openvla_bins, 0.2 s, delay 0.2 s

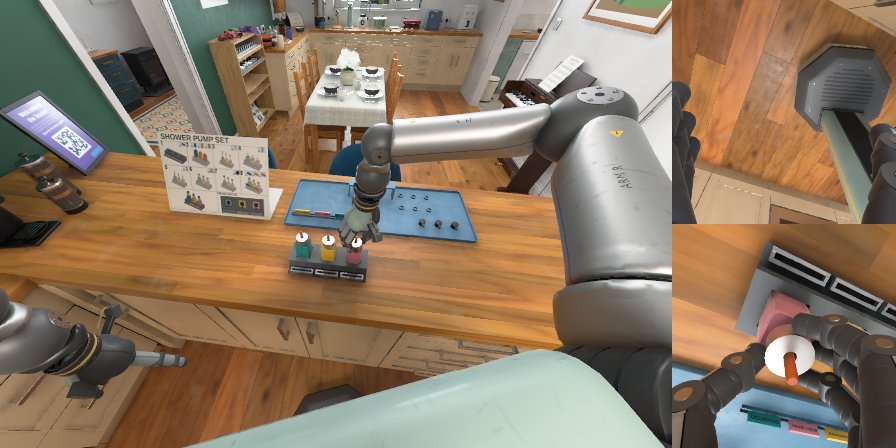R 62 52 660, -8 68 73, -93 22 -30, 30, tips 0 -21 144, 23 15 145, 0 27 147, -23 15 145. L -405 305 465, 0 66 75, 98 -16 15, 126, tips 0 76 145, 23 -74 147, 0 -74 147, -23 -74 147. Base. Camera 1589, 0 -67 -75

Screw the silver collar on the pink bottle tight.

128 129 127 126 185 192 30 128 128 128 128 128 128 128 128 128 128 128 128 128 128 128 128 128 128 255 128 128 128 128 128 128 128 128 128 128 128 128 128 128 128
